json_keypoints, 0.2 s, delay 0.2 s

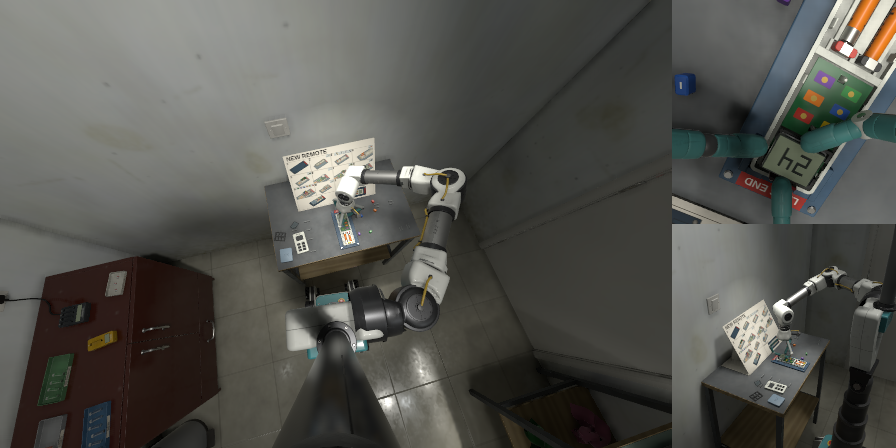R 480 -114 8, 0 0 -100, -6 100 0, 30, tips 0 -20 166, 19 9 167, -21 10 168. Base. Camera 48 -15 1071, 36 -5 -93, -14 -99 0
{"arm": {"points": [479.9, -114.1, 127.9, 481.6, -138.8, 7.9, 478.4, -88.9, 8.0], "thumb": [0.0, -20.0, 165.9], "index": [19.1, 9.2, 167.3], "middle": [-20.8, 9.9, 167.8]}, "base": [0.0, 0.0, 0.000]}

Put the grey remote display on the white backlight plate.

{"arm": {"points": [480.1, -113.8, 134.9, 482.2, -145.4, 14.8, 478.2, -81.7, 14.9], "thumb": [0.0, -28.8, 166.9], "index": [24.6, 14.6, 167.7], "middle": [-24.7, 14.1, 167.5]}}
